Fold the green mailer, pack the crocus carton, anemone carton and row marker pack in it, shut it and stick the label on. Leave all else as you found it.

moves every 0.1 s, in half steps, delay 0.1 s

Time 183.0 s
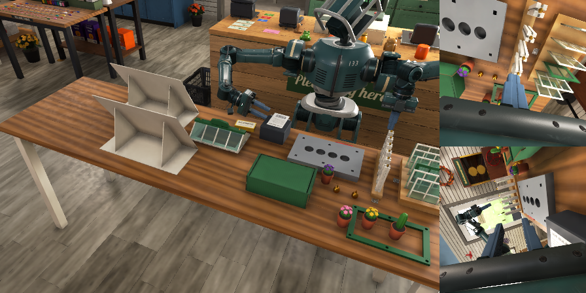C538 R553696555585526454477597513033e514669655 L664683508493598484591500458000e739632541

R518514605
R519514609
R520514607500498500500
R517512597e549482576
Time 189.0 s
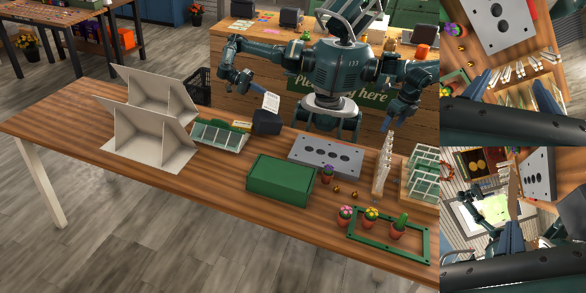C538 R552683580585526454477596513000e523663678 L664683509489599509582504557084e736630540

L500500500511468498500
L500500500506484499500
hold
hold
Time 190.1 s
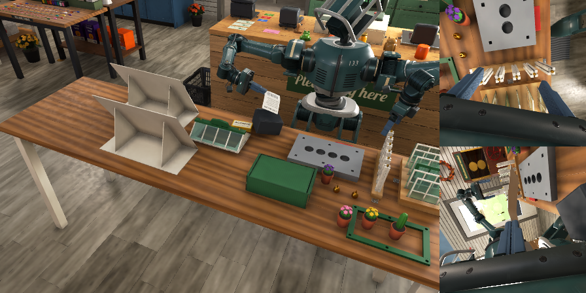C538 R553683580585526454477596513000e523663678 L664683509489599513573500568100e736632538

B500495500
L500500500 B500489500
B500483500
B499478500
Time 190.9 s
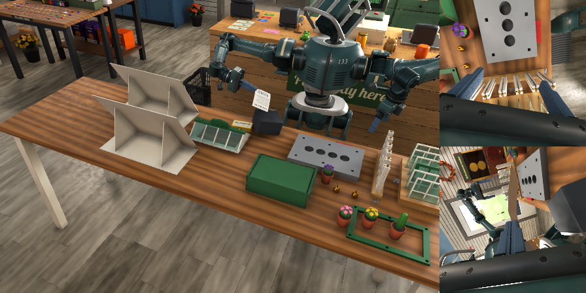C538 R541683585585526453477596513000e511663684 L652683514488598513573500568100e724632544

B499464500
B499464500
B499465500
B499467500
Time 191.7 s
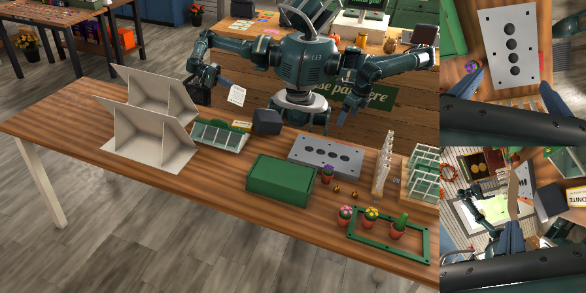C538 R514683597585526454477596513000e485663695 L626683525489599513573500568100e697632555

B500489500
B500494500
hold
hold
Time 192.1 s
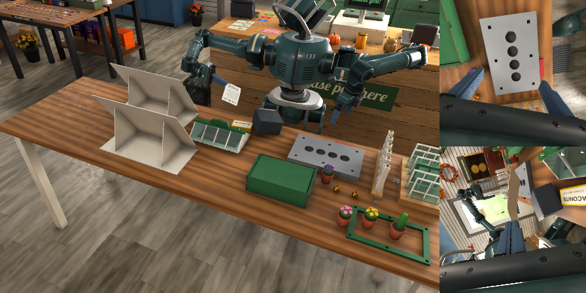C538 R509683599585526454477597513000e480663697 L621683527489599513573500568100e692632557

L497502504
L475508524
L450514550
L433520569
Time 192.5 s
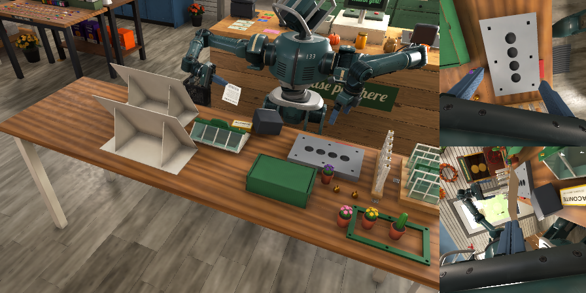C538 R509683599585526454477596513000e480663697 L619684529489598513573500568100e692632557

L423524578e455474490
L416526585e441468489
L413526590e429468487
L411526592e419468488
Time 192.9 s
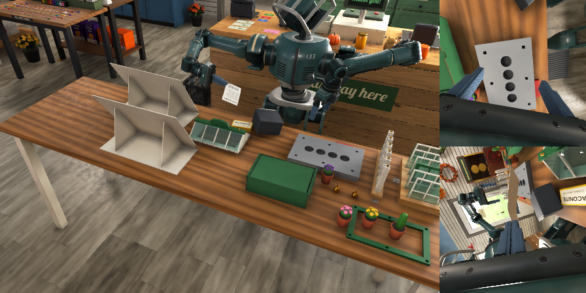C538 R509683599585526454477596513000e480663697 L600690548489599513573499568100e678625554

L411526592e408470492
L411528592e399472498
L411528592
L410528594500500502500
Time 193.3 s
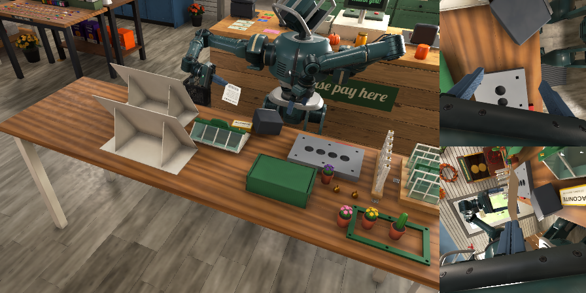C538 R509683599585526454477596513000e480663697 L584695566489599513573499568100e662620553

L411526592
L413526588e387488529
L418524583e394494536
L426520572e408500536
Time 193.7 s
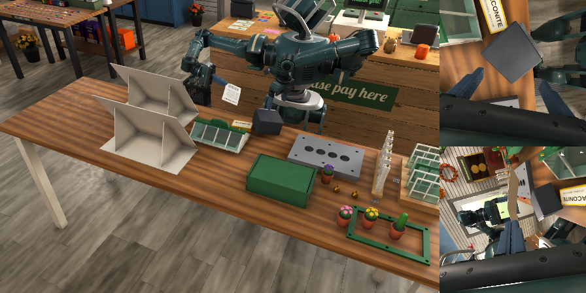C538 R509683599585526454477596513000e480663697 L563702588489599512573499568100e631616559

L434518561e421504533
L446516551
L458512543
L475506526
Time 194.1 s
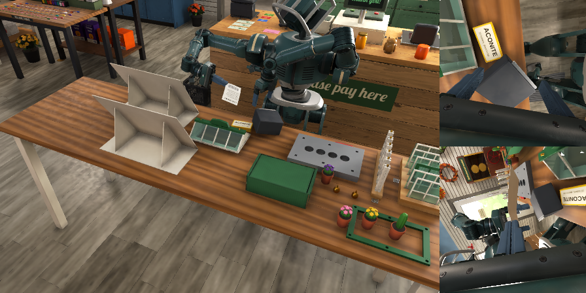C538 R509683599585526454477596513000e480663697 L551705599489599512573499568100e618617564

hold
hold
hold
L500532498
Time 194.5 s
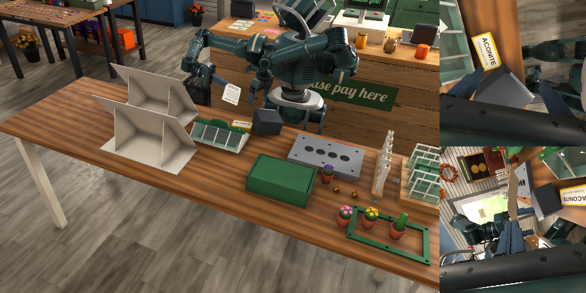C538 R509683599585526454477596513000e480663697 L548706603489599512573500568100e615618566

L500564500
L500578500
L500574500
L500564500500500502500
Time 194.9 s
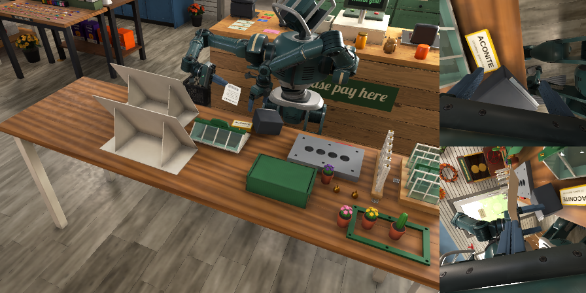C538 R509683599585526454477596513000e480663697 L548719603489599513573499568100e609624566

L500552498
L508530491
L515510484
L518500481e516492493
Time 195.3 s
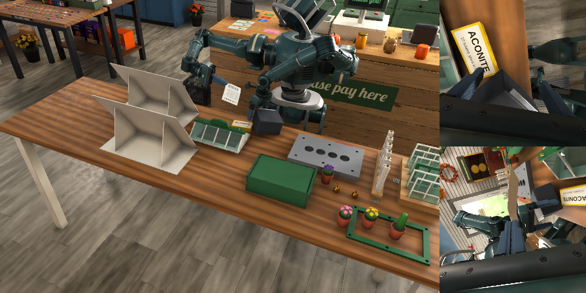C538 R509683599585526453477596513000e480663697 L549728602488598513573500568100e606627566

L517498483e516492493
L517500487500504500500e516496491
L518500489500510500500
L521502485498516498500
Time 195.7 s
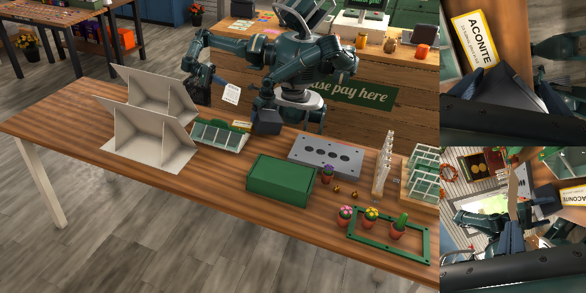C538 R509683599585526453477597513000e480663697 L552728599487598513573500568100e609625564

L523502484498520498500
L525502484500524500500
L527502485500526500500
L526500482500526500500
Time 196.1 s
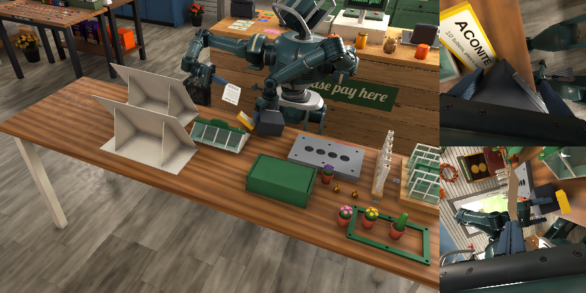C538 R509683599585526453477597513000e480663697 L557728597490598514581500558100e613627560

L529496477498526502500
L530498471496526499500
L528502466496526499497
L527504462498526500500
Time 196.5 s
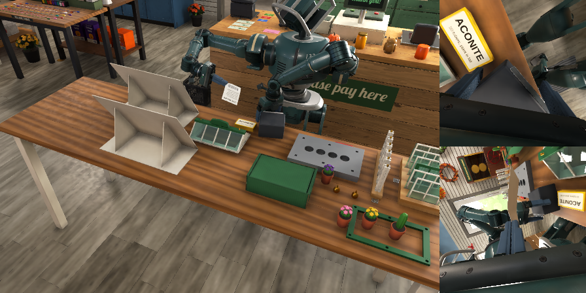C538 R509683599585526453477597512000e480663697 L561728596492598517590500543103e617628556

L527504460498528500500
L520502465498524500500
L516502466496520499500
L512502468498518502500
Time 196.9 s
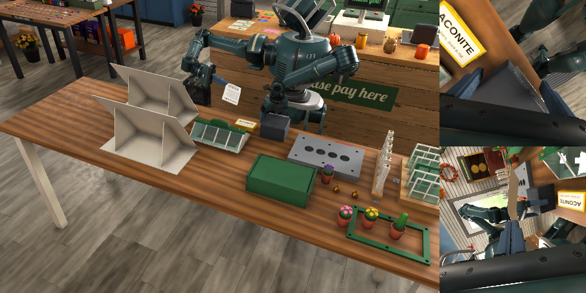C538 R509683599585526453477597512000e480663697 L567728592496598518597499526102e622631552

L509500471500514500500
L505500474498510500500
hold
L499500486
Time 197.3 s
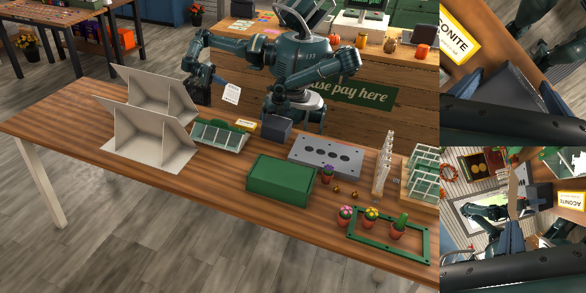C538 R509683599585526453477597513000e480663697 L569728589497598518599500517101e626632550

hold
R500500498502502500500 L497496491
R500500498507508507500 L495470507498498500500e502476513
R500502498512516514500 L493436519498488500500e508456522
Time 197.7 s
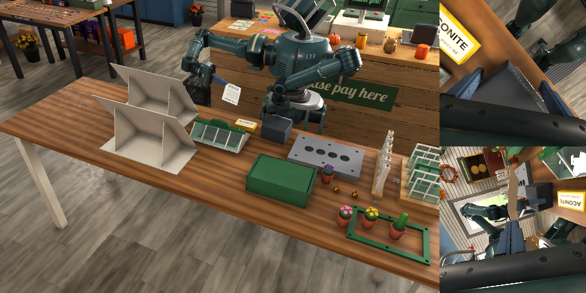C538 R509683599584527453477596514000e480663697 L569727589498598518599499517100e626632550

R502500500515524521500 L499412494497458493500e530444524
R500500502511522518500 L503428470498446489500e538454517
R500500500 L502464476499468494500e521478508
R500502498502502500500 L499494494500492498500e504496503
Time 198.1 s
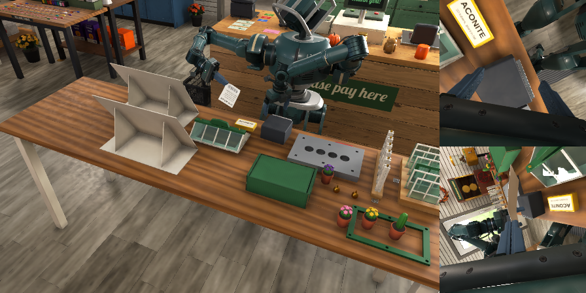C538 R509683599572541444468591526000e484661703 L569712587497599515590496543099e631622554

hold
L500500500
hold
R500500500502504502500 L500500488500496500460
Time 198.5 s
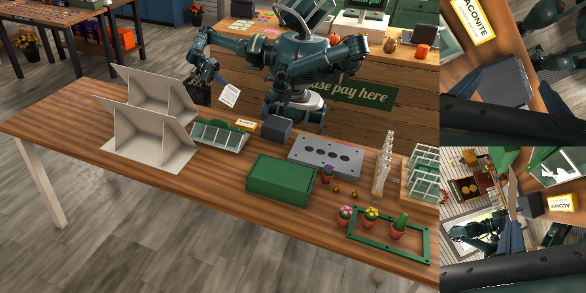C538 R509683599572541444468591526000e484661703 L568712587498599515590496544099e631622555

R500502500508518512500 L504496454500490498460
R500500500511524516500 L508492420499474496460
L513490395497442491460
R500500500502504502500 L513490380496416487460e528488503
